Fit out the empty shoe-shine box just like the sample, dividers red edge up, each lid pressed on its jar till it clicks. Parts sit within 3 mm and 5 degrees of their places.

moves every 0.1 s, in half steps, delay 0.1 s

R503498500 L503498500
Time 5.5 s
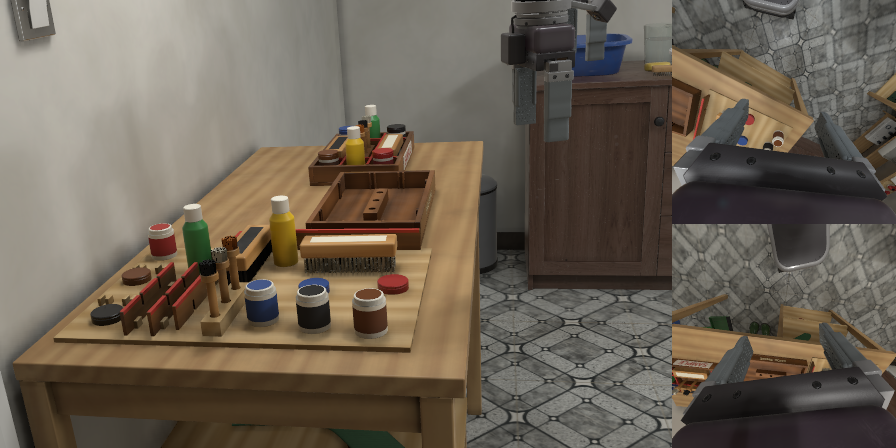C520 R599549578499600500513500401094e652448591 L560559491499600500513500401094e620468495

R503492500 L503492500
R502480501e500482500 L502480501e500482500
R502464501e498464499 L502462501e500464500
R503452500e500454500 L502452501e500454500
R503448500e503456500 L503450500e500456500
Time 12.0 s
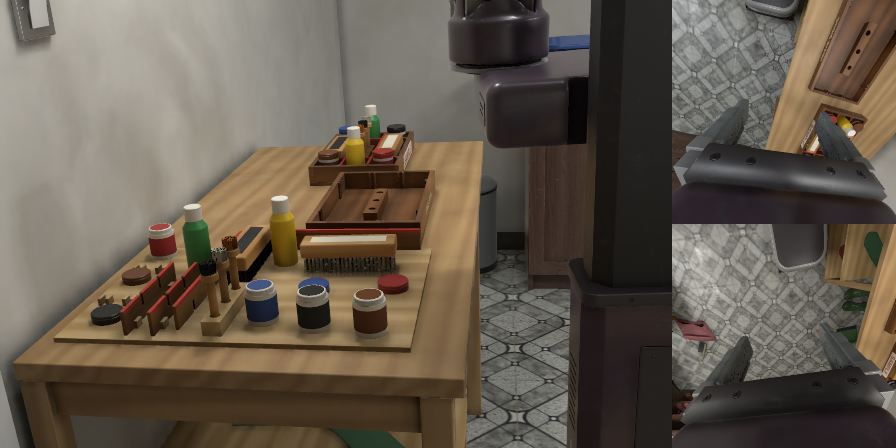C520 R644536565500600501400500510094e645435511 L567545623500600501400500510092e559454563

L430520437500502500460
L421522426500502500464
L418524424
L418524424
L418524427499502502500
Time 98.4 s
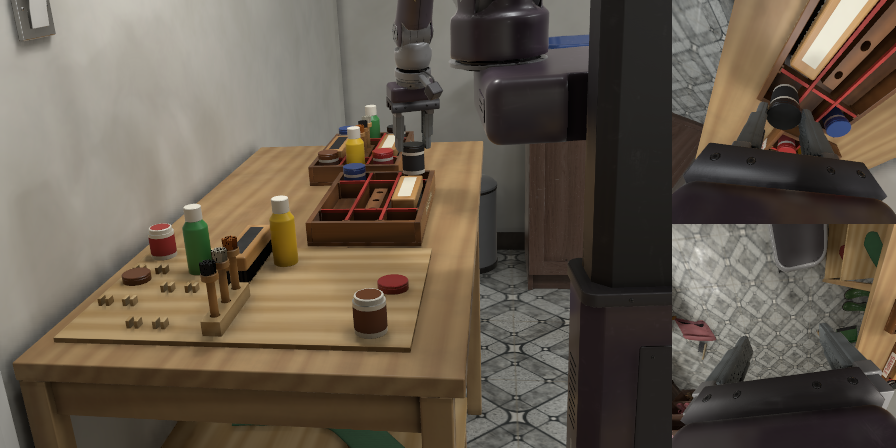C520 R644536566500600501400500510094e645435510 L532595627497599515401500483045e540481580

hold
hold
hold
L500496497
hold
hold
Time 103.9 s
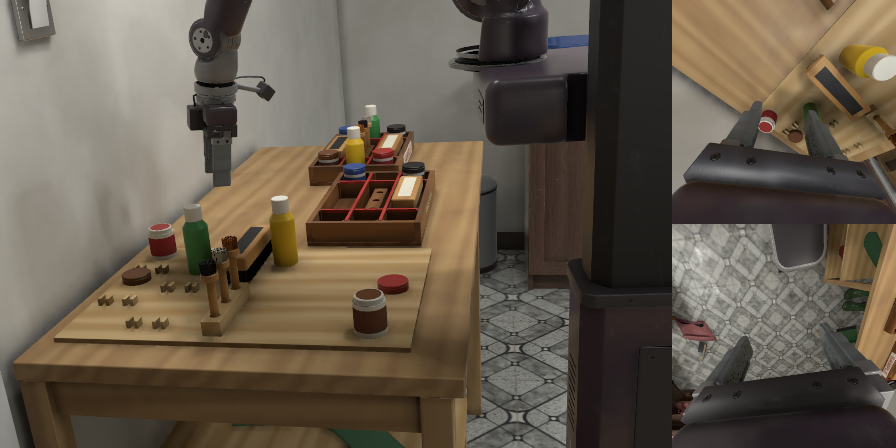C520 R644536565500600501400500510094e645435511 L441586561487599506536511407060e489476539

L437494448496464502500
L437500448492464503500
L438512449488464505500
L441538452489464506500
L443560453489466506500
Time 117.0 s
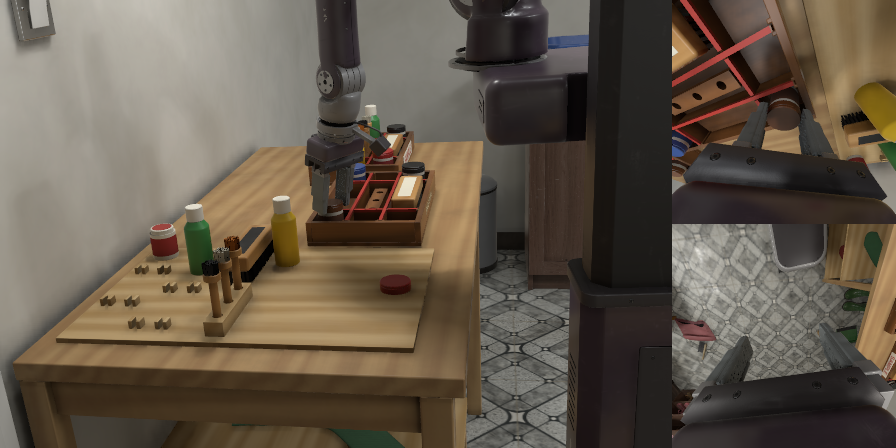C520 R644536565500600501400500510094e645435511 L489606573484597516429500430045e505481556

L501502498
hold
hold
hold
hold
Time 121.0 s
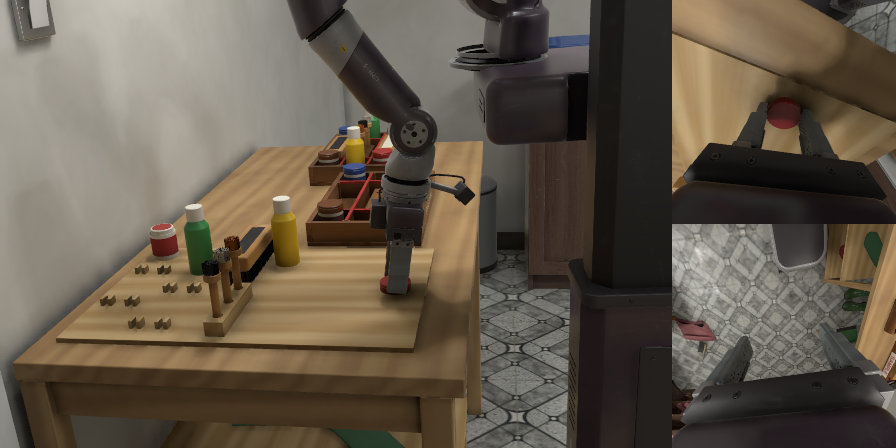C520 R644535565500600501400500510094e645435511 L512618510484599500499500400045e489500511

L501500498500500500490
hold
hold
L502500501
hold
hold
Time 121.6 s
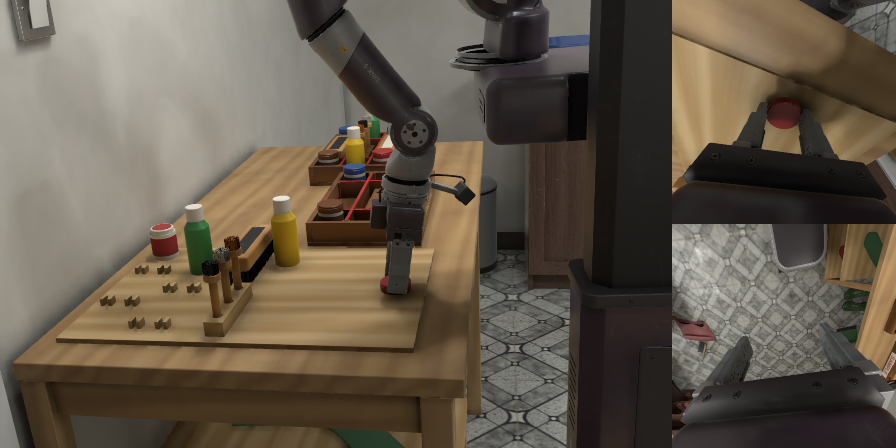C520 R644535565500600501400500510094e645435511 L512618510484599500499500400045e489500511

L490474505
L477448512501502498500
L456436523503506500500
L439438532503508500500
L425442538502508501500
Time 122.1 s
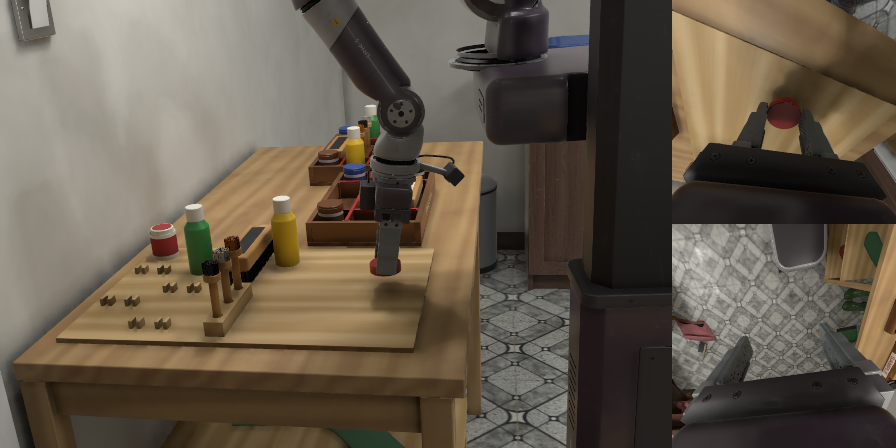C520 R644535565500600501400500510094e645435511 L507609513484599501498501400045e491488514

L418444543502508501500
L415444543503510500500
L417446542501510498500
L417446542500510500500
L417448542502508501500
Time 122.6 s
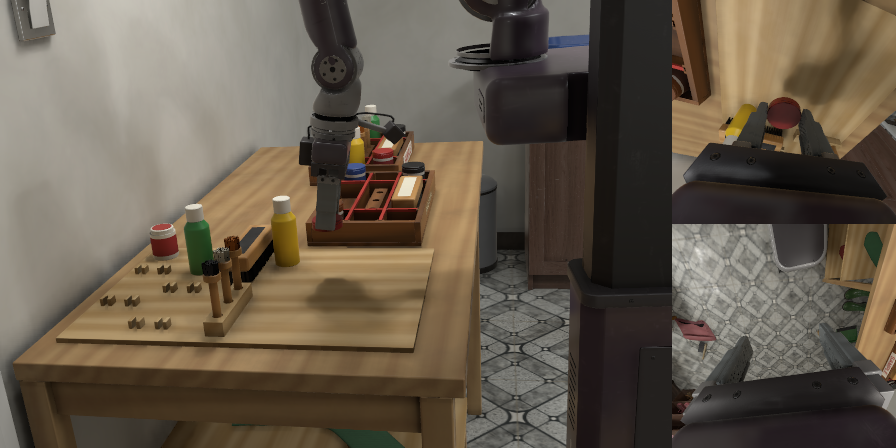C520 R644535565500600501400500510094e645435511 L486594524485599503490502401045e496468522

L414458542502508501500
L411468545499510502500e497496516
Re501504496 L409482548500510500500e489512519
L407490549500510500500
L406496548500510503500
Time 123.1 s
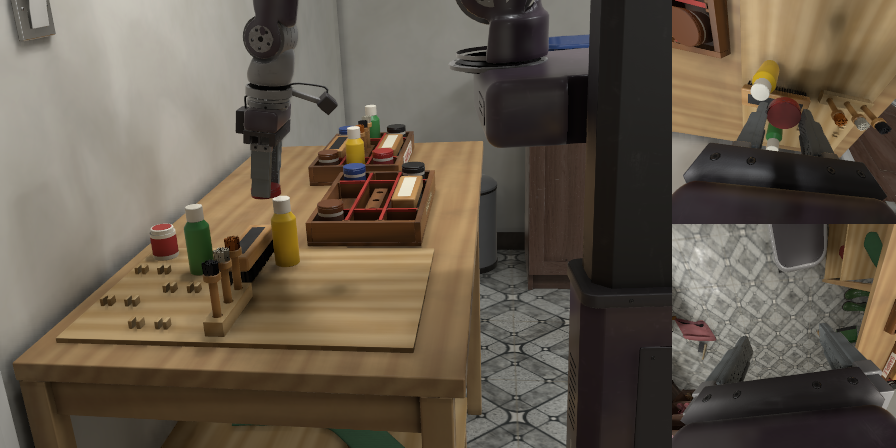C520 R644536565500600501400500510094e645436510 L465585535485599504482501402045e497464526

L406500548500510503500
L406502548500510503500
L407504547500510503500
L410518546500510503500
L414534545500510503500
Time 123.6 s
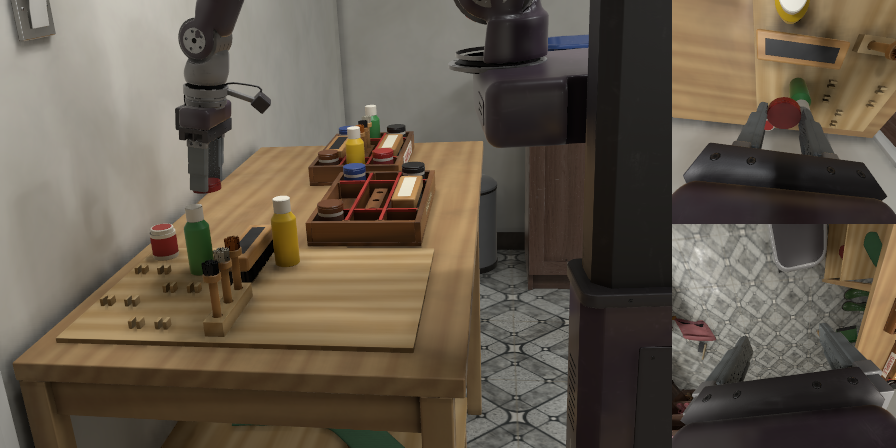C520 R644535565500600501400500509094e645436510 L440585549486599505473501404045e488475532

L421548540500510503500
L430552535500508503500
L448544527500506503500
L464530517
L482514508
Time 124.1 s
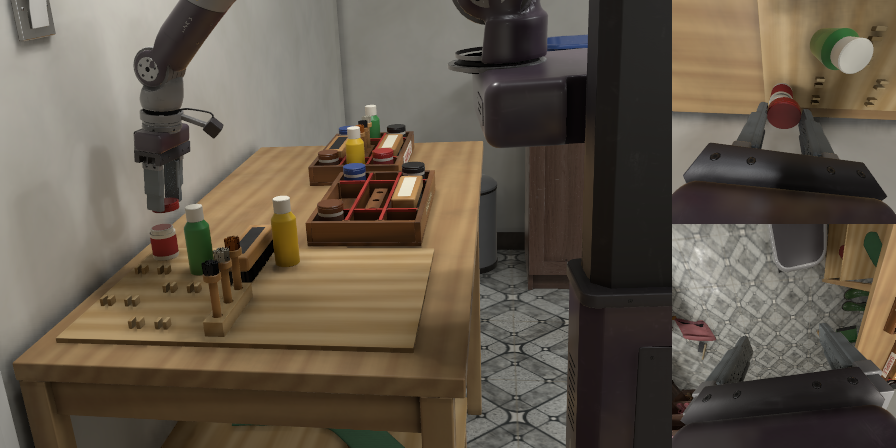C520 R644535565500600501400500510094e645436510 L418596561486599505465500406045e479498538

L496504502
L501500498
hold
hold
hold
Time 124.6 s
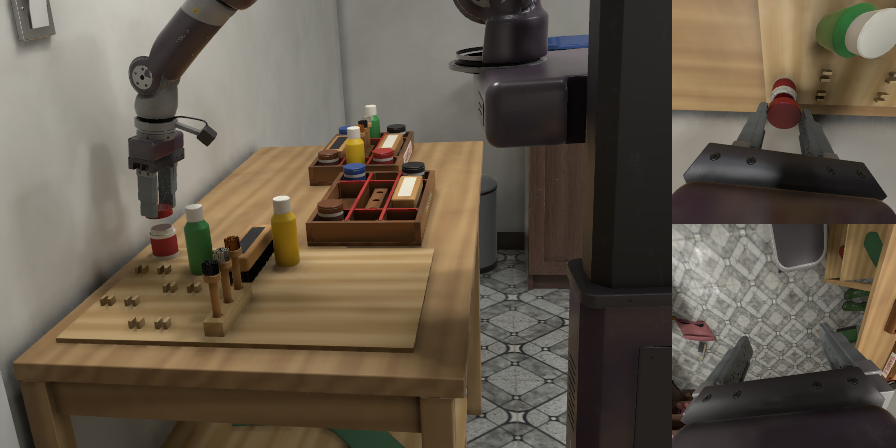C520 R644536565500600501400500510094e645436510 L416598562485599505465500406045e478503538

hold
hold
L502516501
L500534503
L502536501
L500524500
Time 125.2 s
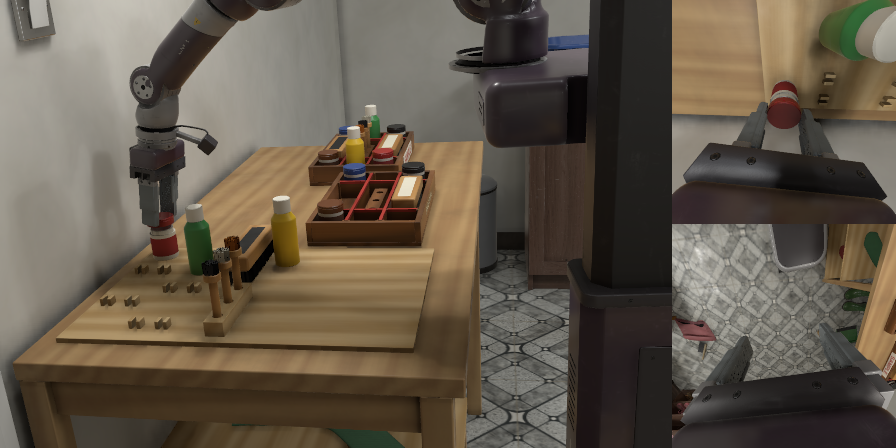C520 R644536565500600501400500510094e645436510 L416603563486599505465500406045e478507538

L501516498
L503516500
L504524498
L504530498
L504530498
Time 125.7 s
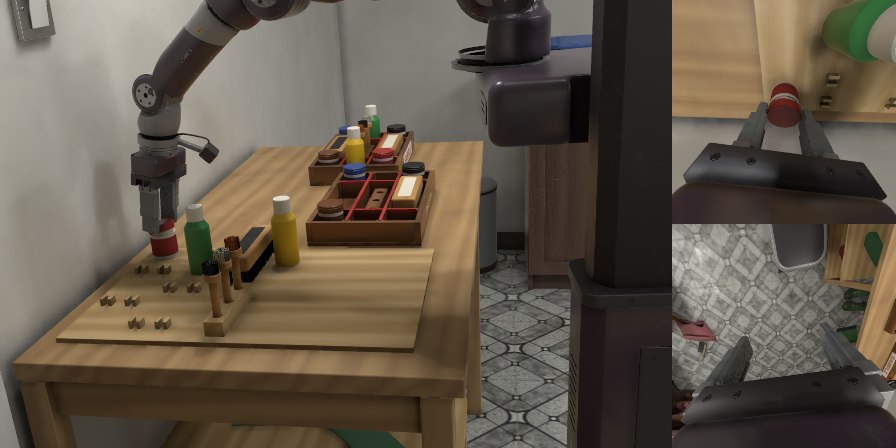C520 R645536565500600501400500510094e645436510 L415605563484599505464499407046e477510539

L504528498
hold
hold
hold
L504522498
L504524498
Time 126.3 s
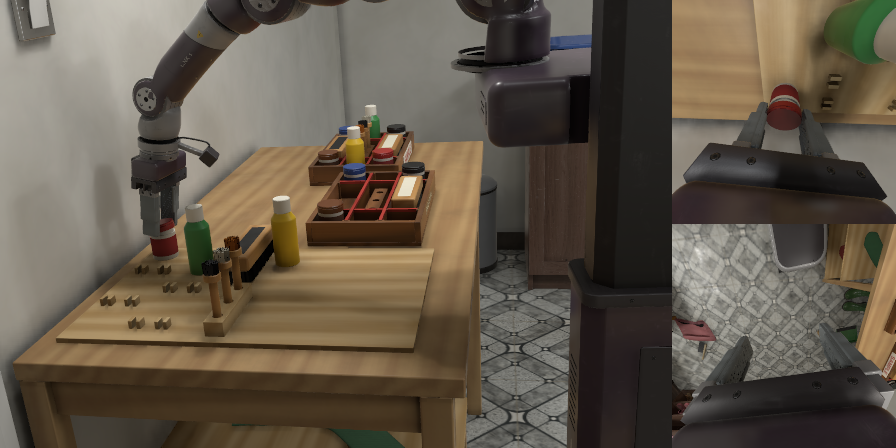C520 R644536565500600501400500510094e645436510 L415607563484599506465500407045e477512539

L504526498
L505528497
hold
hold
hold
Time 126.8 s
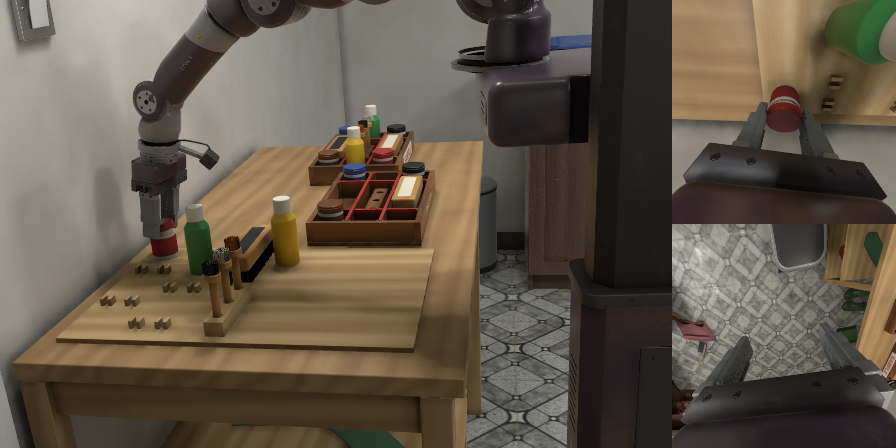C520 R644536565500600501400500510094e645436510 L415608563484599506464500407046e477513539

L505492497
L505464497
L500446500
L504446498
L505466497
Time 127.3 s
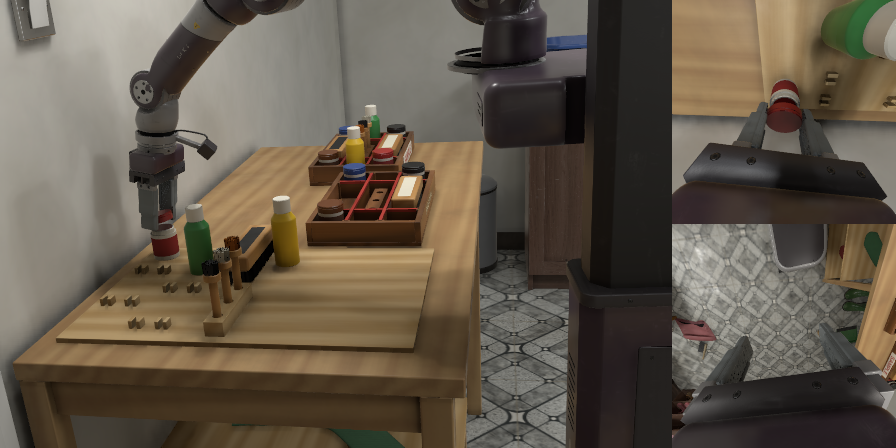C520 R643535565500600501400500510094e645436510 L415604563485599505465500406045e478507538

L504486498
hold
hold
hold
hold
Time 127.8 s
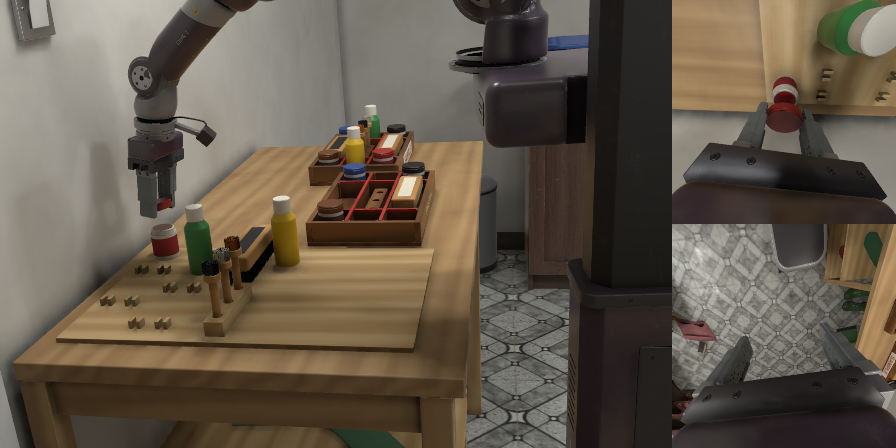C520 R644535565500600501400500510094e645436510 L415598563485599505465500406045e478503538

hold
hold
hold
hold
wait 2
L503508500504502511500
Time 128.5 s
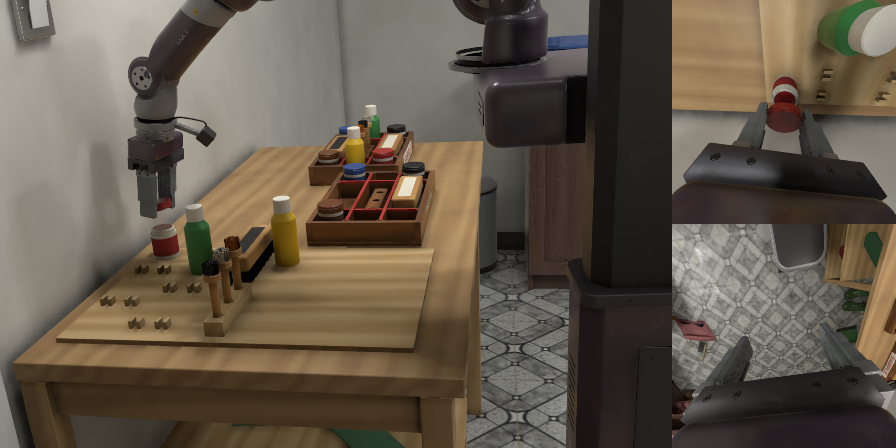C520 R644535565500600501400500510094e645436510 L415598563485599505465500406045e478503538

L503518500509500521500
L503526500509500521500
L503530500505500515500
L503530500503500508500
L501524498
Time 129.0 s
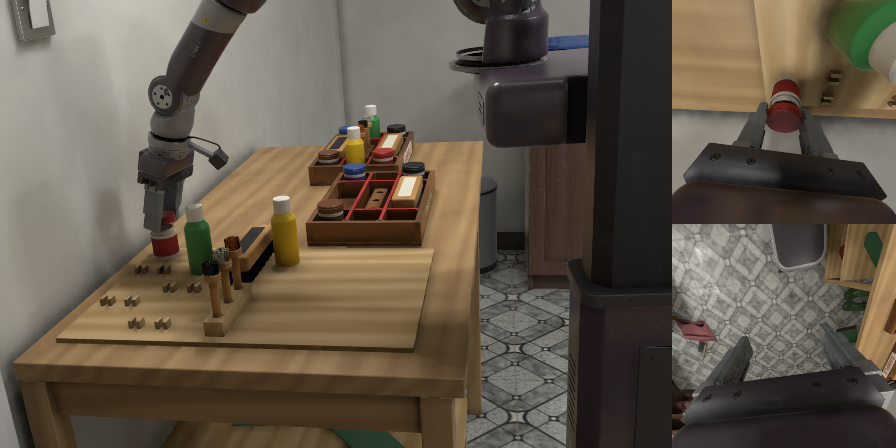C520 R644535565500600501400500510094e645436510 L416605563472596510464500407045e479502538

L501520498
L503518500
L503516500
L504522498
L504524498
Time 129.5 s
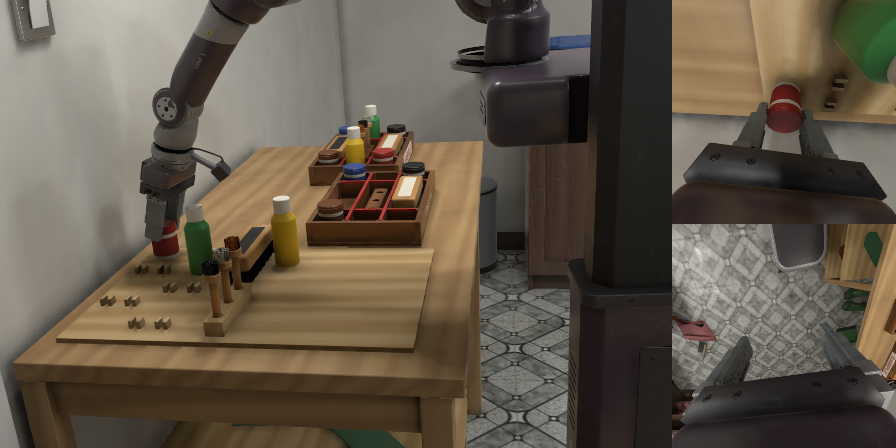C520 R644535565500600501400500510094e645436510 L415608563471595511465500407045e479506538

hold
hold
L508496499
L521468500497504497500
L540446503498508499500
L566438504497512500500
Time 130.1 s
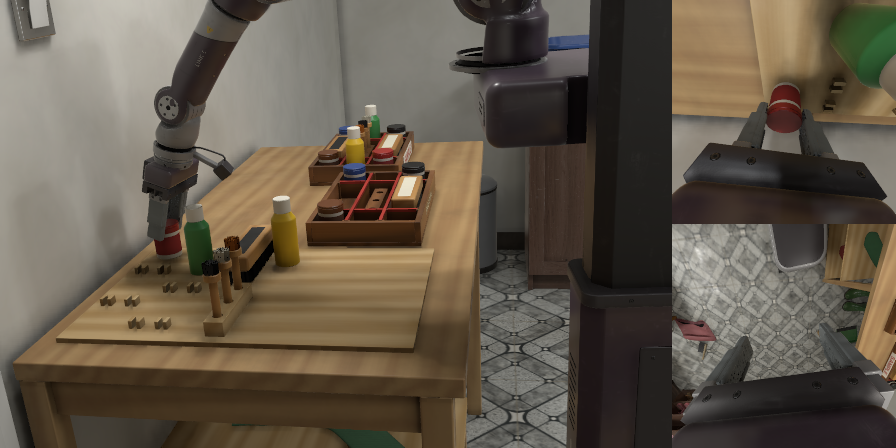C520 R643536565500600501400500510094e645436510 L417607563472595511464500407045e480503538

L591444505497516500500
L601452505497518500500
L605460506498520499500
L605464506497520497500
Re500498500 L607472505496520499500e538440514
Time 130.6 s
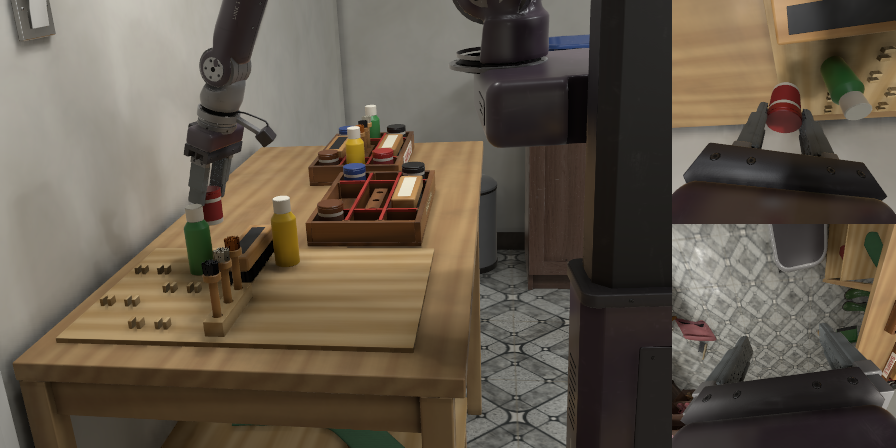C520 R644536565500600501400500510094e645436510 L439594564472595513451498413045e490481540

L611480506497522500500e535448517
Re499496504 L613484507500522500500e537458519
L616488510498520499500
L616490510498520499500
L614490509500522500500
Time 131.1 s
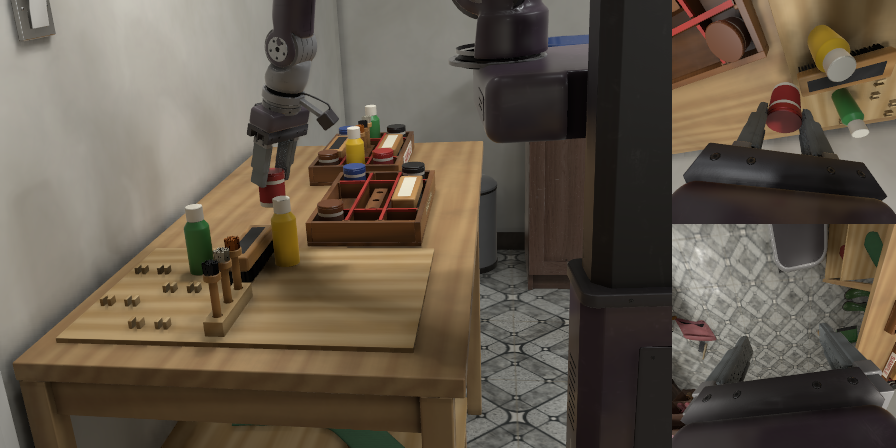C520 R644536565500600501400500510094e645435511 L467589565474595517435496424045e500468543

L614494509501522498500
L613498507501522496500
L613504507501522496500
L613512507503524497500
L607522505504522495500
